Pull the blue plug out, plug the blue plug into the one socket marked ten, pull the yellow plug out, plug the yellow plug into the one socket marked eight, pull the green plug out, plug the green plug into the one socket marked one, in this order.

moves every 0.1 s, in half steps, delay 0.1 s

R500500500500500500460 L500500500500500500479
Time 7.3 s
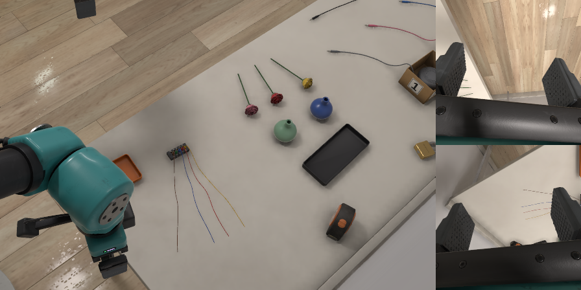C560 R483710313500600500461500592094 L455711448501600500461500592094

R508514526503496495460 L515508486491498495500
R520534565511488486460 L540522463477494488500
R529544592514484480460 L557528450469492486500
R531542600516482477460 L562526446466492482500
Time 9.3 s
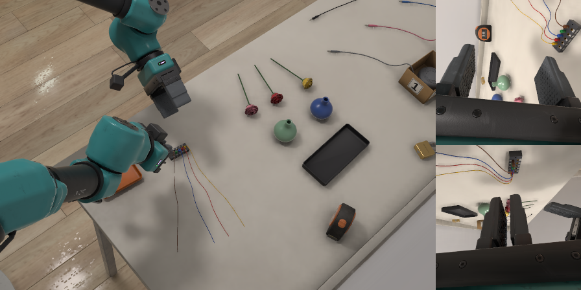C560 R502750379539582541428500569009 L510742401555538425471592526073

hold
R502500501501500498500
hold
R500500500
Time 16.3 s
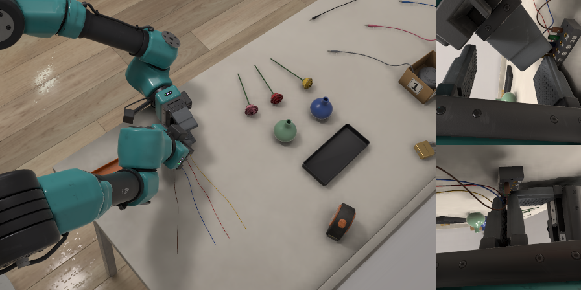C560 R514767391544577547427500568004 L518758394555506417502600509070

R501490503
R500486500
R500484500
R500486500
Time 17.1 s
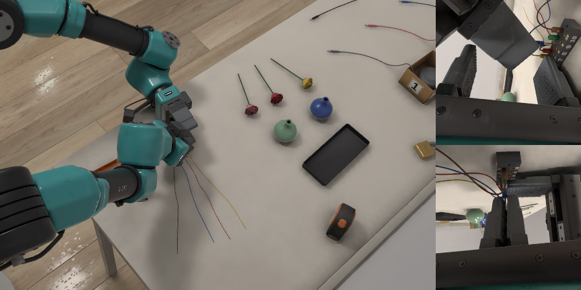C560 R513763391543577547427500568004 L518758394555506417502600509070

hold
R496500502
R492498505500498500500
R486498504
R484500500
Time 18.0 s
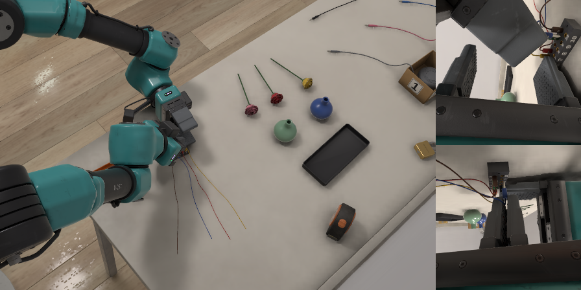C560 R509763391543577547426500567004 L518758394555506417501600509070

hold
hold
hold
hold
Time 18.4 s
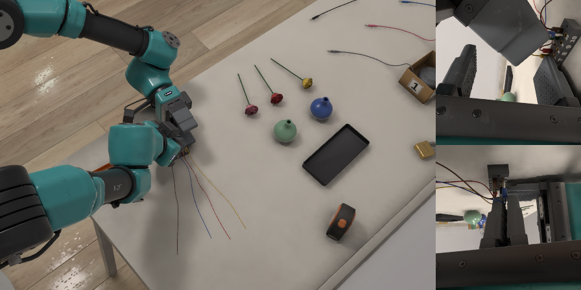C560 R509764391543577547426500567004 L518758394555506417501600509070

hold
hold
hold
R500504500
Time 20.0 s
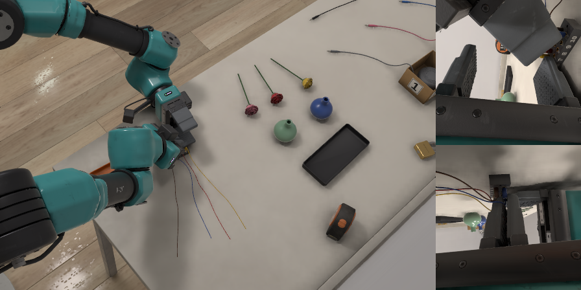C560 R509766391543577548425500567004 L518758394555506417501600509070

hold
R502502501500500500510
R502502501500500500506
hold
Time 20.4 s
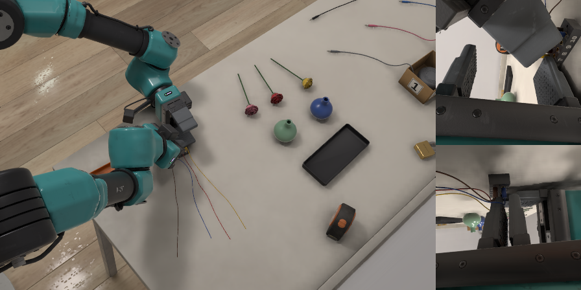C560 R509766391543577548425500567009 L518758394555506417501600509070

hold
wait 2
R501498498
R501492498
hold
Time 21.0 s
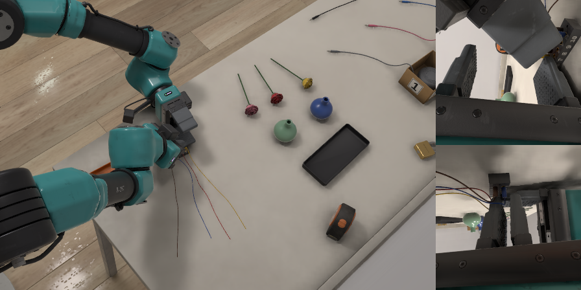C560 R509766391543577548425500567009 L518758394555506417501600509070

R500498500
hold
hold
R500502500500500500497
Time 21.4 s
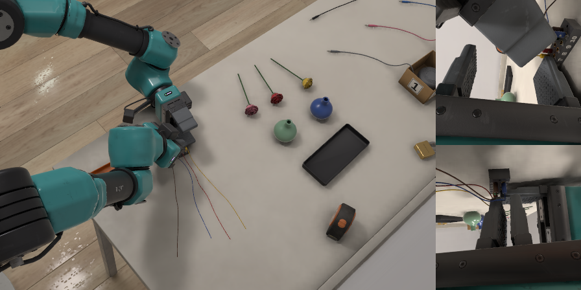C560 R509765391543577548425500567009 L518758394555506417501600509070

hold
R500504500
R500508500
R497510501
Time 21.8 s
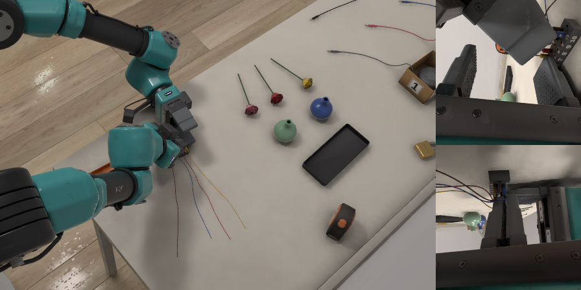C560 R509765391543577548425500567002 L518758394555506417501600509070

R496514500
R496514500
R497514498
hold
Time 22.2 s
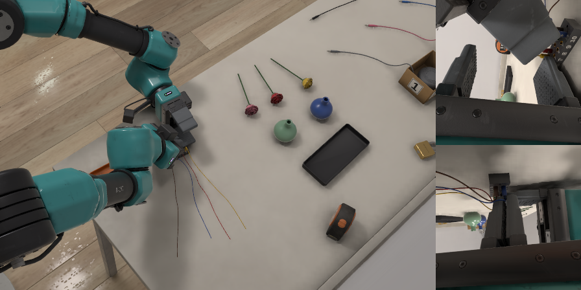C560 R509766391544576548426500567002 L517758394555506417501600509070

R497512501
R499508502
R502502501
hold
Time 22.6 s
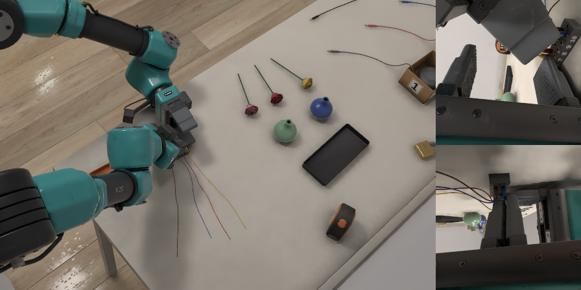C560 R509766391543576548426500567002 L517758394555506417501600509070

R502502501
hold
hold
hold
hold
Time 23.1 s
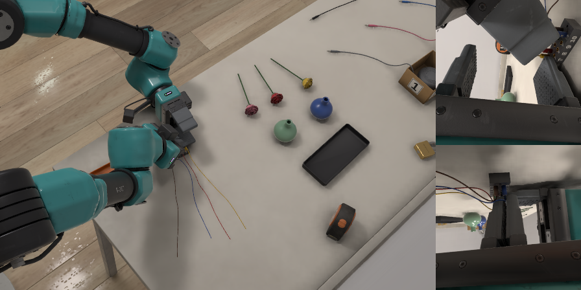C560 R509766391543577548425500567002 L517758394555506417501600509070

R502502501500500500507
hold
hold
hold
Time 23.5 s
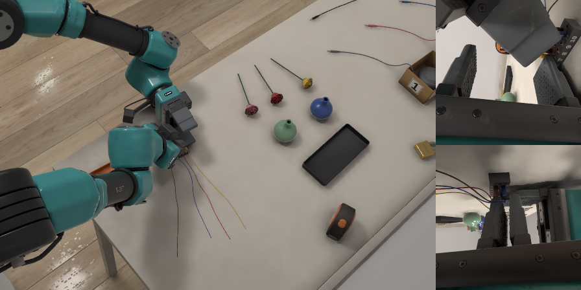C560 R509766391543577548425500567008 L517758394555506417501600509070

R501498498500502500500
R501490498501504498500
R505486499504506498500 L498516499
R516488496504506498500 L498508499
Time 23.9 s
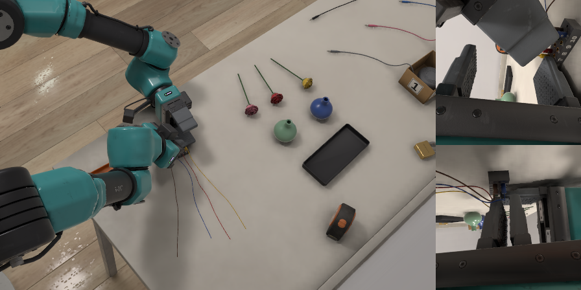C560 R509765391544576548426500568008 L517758394555506417501600509070

R521494496502506497500 L501500498
R520496502502506497500 L503496499
R517498507502506497500 L505494503
R518500508504506498500 L510494506
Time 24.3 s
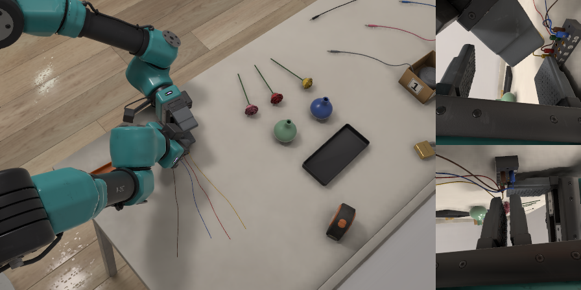C560 R512763391548574547430500571008 L518758394555508417500600510073

R517502507504506498500 L510502506
R515504506502506497500 L505510503
R509504508501506498500 L501514503
R507506504 L499516502500500500500
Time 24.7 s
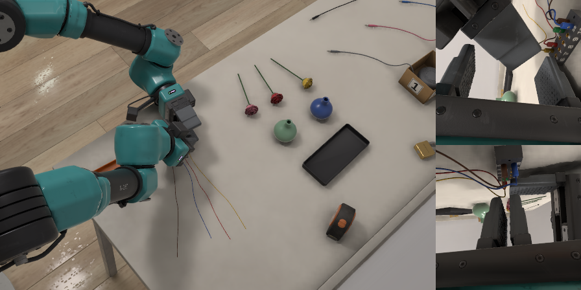C560 R516763392551572546433500574008 L519758395555508417501599510072

R503504502 L497520501
hold
hold
R500502500
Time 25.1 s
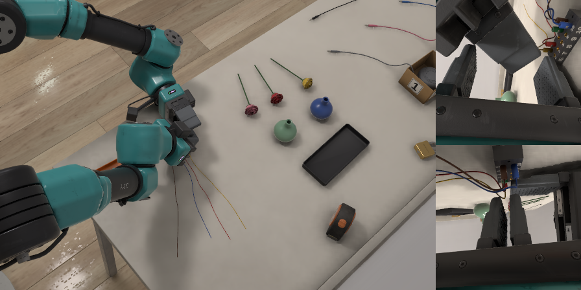C560 R517764393552572546434500575008 L519758395555507417501600509071

hold
hold
R500504500
R499508502501498498500
R501510503
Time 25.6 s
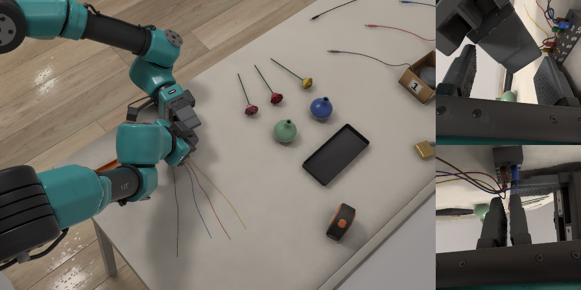C560 R517764393552572546434500575008 L519758395555507417501600509071

R502510501
R500510500
hold
hold
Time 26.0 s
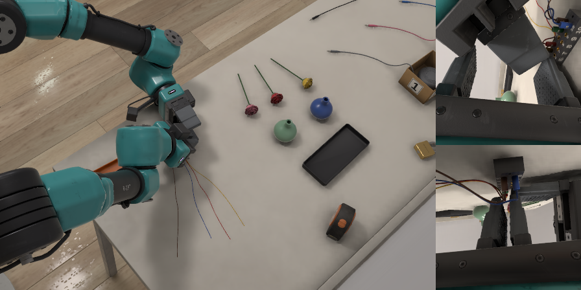C560 R517766393552571547434500575008 L519758395555507417501600509071

R500504500499500502492
hold
hold
R500502500500500500500
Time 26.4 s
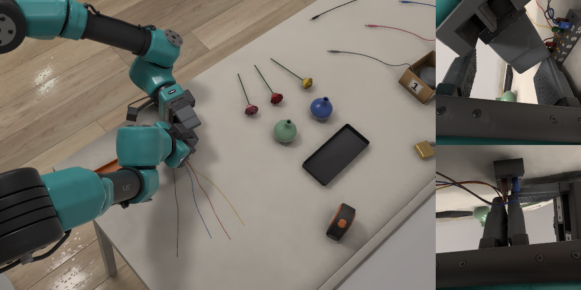C560 R517766393552572546434500575004 L519758395555507417501600509071

hold
hold
R502498501
R502496501
R502490501
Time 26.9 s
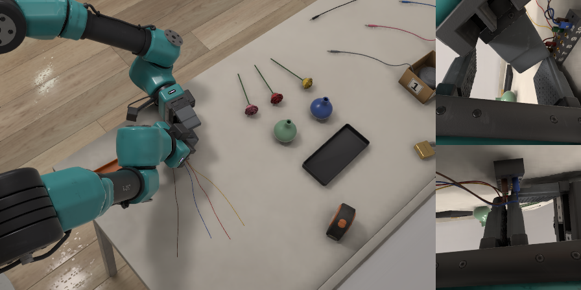C560 R517766393552572546434500575004 L519758395555507417501600509071

R502486501
R500486500
R500488500
hold
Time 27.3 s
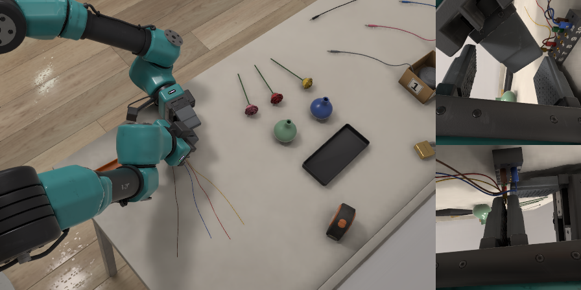C560 R517764393552572546434500575004 L519758395555507417501600509071

hold
hold
R495496501500504500500
R489492503500506500500
